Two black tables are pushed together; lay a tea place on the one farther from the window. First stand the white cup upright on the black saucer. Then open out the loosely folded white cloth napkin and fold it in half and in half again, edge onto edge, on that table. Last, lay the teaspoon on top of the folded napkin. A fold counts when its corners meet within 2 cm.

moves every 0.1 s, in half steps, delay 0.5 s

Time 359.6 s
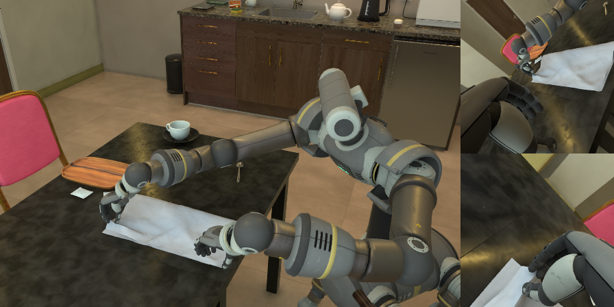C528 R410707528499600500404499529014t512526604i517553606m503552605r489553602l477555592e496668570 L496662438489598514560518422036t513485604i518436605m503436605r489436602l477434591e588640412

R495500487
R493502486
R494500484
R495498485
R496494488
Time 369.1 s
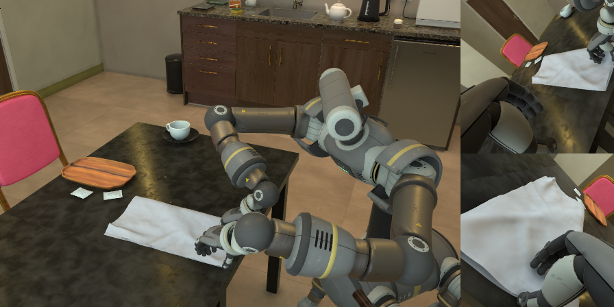C528 R503710512498600501406498534030t512515605i518558606m503556605r489550602l477554592e493638569 L496663438489598514560518422036t513485604i518436605m503436605r489436602l477434591e588641412

Rm500495500r500494500l501494500
Rt500508499m500495500
Rt500508499i500501500m500495500
Rt500508499m500495500
Rt501507500m500495500
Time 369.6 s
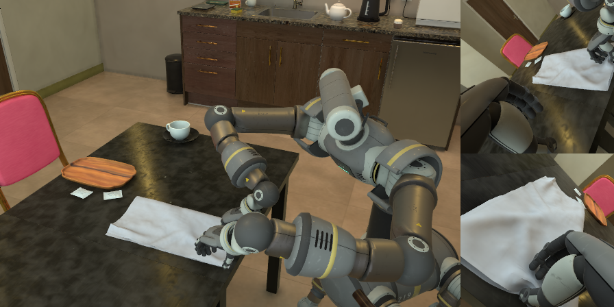C528 R503710512499600500406499533020t512520605i518555605m503548605r489541602l476543592e493638569 L496662438489598514560518422036t513485604i518436605m503436605r489436602l477434591e588641412

Rt501507500m500495500
Rt501508499m500496500
Rt500508499i500501500m500497500
Rt500508499
Rm500499500
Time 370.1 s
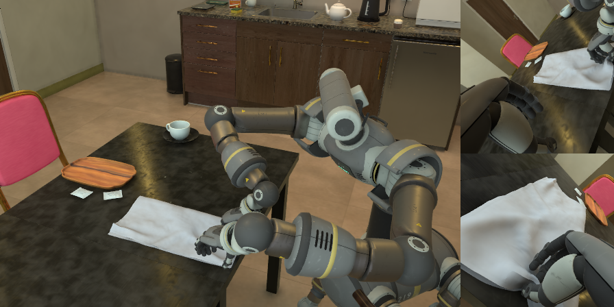C528 R503710512499600500406499533011t512525605i518555605m503542605r489538602l477540592e493638569 L496662438489598514560518422036t513485604i518436605m503436605r489436602l477434591e588641412

Rt500508499i500501500
Rt501510497i500498500m501497499r500505500l500504500
Rt502522491i500491498m501494497r500504500
Rt504533483i499485495m501490495l500502500
Rt504533481i499486495m501489494
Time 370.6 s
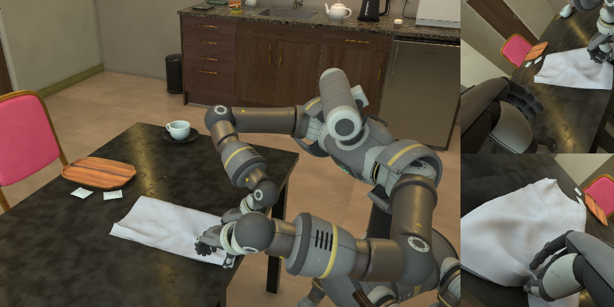C528 R503710512499600500406499533006t512529605i518556605m503539605r489538602l477540592e493637569 L496662438489598514560518422036t513485604i518436605m503436605r489436602l477434591e588641412

Rt502531483i500492497
hold
Rt501528484
hold
Rt500528484i499490496
Rm501492496
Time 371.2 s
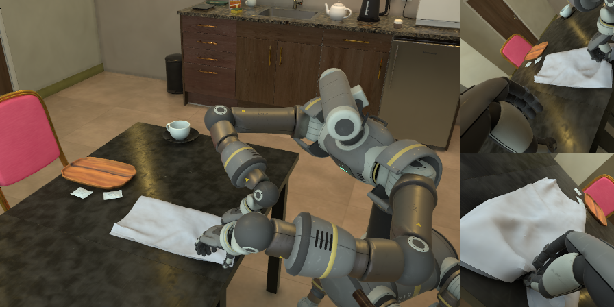C528 R503710512499600501406499533000t516535604i517549603m504539605r489542602l477543592e493638569 L496662438489598514560518422036t513485604i518436605m503436605r489436602l477434591e588641412

hold
Rm501493496
Ri500488496r500499500
hold
hold
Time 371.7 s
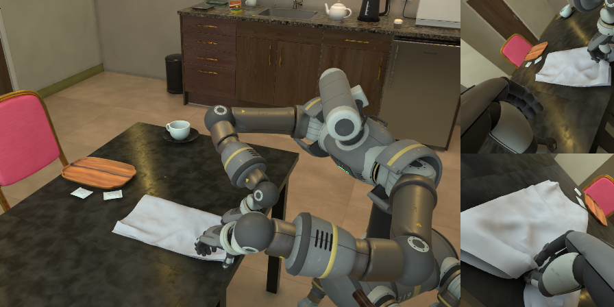C528 R503710512499600501406499533000t517538603i517551604m504537604r489542602l477543592e493638569 L496662438489598514560518422036t513485604i518436605m503436605r489436602l477434591e588641412

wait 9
R497506501
R492490503
R487472505
R484456506
R484450506i500485495l500499500
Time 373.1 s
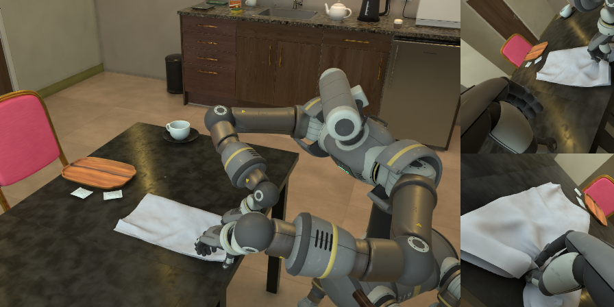C528 R503710512499600501406498533000t517539603i517552604m503535604r489541602l477543592e493638569 L496662438489598514560518422036t513485604i518436605m503436605r489436602l477434591e588641412

R484456506e503470519
R488470504500500500500e503476514
R493484501i501484494
hold
hold
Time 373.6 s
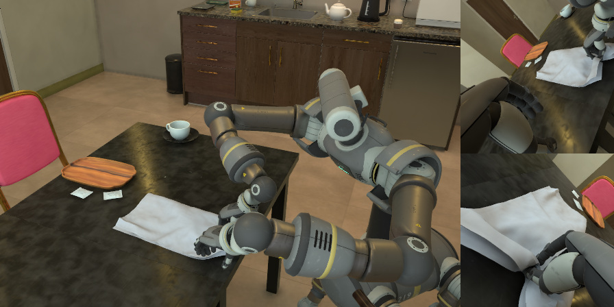C528 R500702513499600501406499534000t517542602i516555605m504532602r489541602l477543592e493633574 L496662438489598514560518422036t513485604i518436605m503436605r489436602l477434591e588641412

hold
hold
hold
hold
R500504500
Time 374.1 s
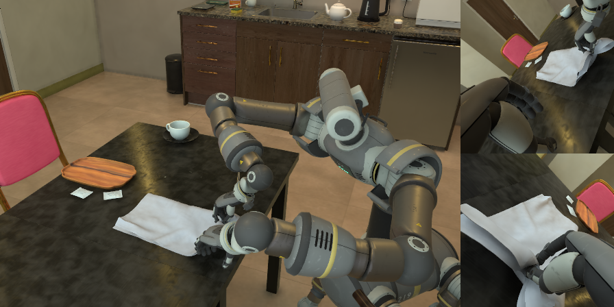C528 R498697514499600501406499534000t518543602i518555605m504532602r489541602l477542592e494630576 L496662438489598514560518422036t513485604i518436605m503436605r489436602l477434591e588641412

hold
hold
hold
hold
R486480507497502497500
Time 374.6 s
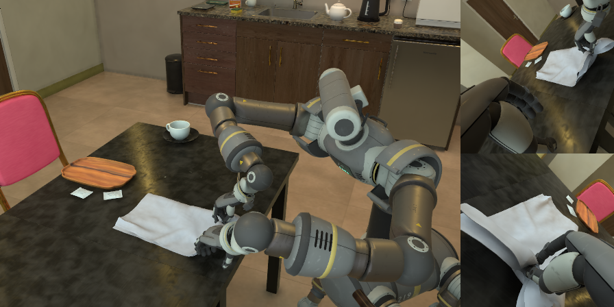C528 R498698514499600501406499534000t518543602i518555605m504532602r489541602l477542592e494630576 L496663438489598514560518422036t513485604i518436605m503436605r489436602l477434591e588641412

R470456515497502492500
R450438527496504488500
R437430532495504487500e513472573
R424440537494504484500m500498499e515480573
R415454542492506484500e514494569
R407470546492508482500e512504559
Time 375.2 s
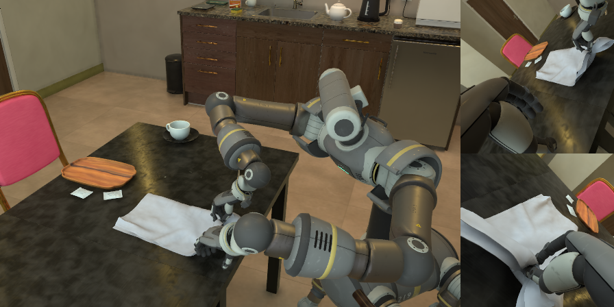C528 R495693515502600499406502534000t518543602i518555605m504532601r489541602l477542592e494628581 L496663438489598514560518422036t513485604i518436605m503436605r489436602l477434591e588641412

R404482549492506482500e509512545
R404502549491506481500e505522535
R406518549490508478500e501524522
R409536546490508478500e497528507
R412546544489508480500e494530498
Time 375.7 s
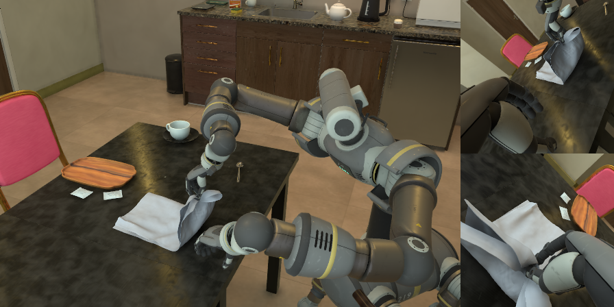C528 R474679526517598493410519539000t518543602i518555605m504532602r489541602l477542592e498624599 L496663438489598514560518422036t513485604i518436605m503436605r489436602l477434591e588641412

R427548539491506485500
R442550530495504491500
R451552523498502495500
R457552519
R465546516
